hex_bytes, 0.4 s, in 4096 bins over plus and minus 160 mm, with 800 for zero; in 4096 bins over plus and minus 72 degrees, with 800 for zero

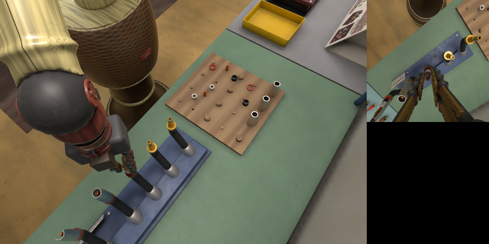R -161 510 145, 0 100 0, 96 0 29, 18. Camera 711, -4 90 44, 100 5 0

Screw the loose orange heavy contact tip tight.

7F38087FF7FE8002ADDDC
